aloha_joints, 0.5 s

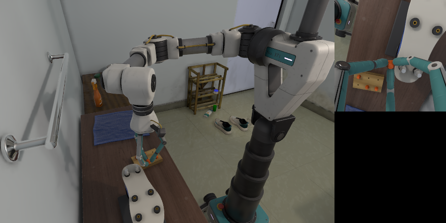R joints 86 21 -87 86 -94 91 -111, 518 19 209, -1 0 -100, 100 -9 -1, 11, tips 0 -11 198, 11 6 199, -10 6 198. Torso joints 435. Base. Camera 584 476 701, -24 -81 -54, -96 29 0
[1.495, 0.374, -1.510, 1.494, -1.646, 1.597, -1.930, 0.06, 0.000, -0.011, 0.198, 0.011, 0.006, 0.199, -0.010, 0.006, 0.198, 0.435, 0.000, 0.000, 0.000]

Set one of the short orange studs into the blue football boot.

[1.520, 0.147, -1.520, 1.275, -1.636, 1.592, -2.662, 0.00, 0.000, 0.001, 0.194, -0.005, -0.003, 0.192, 0.005, -0.002, 0.192, 0.435, 0.000, 0.000, 0.000]
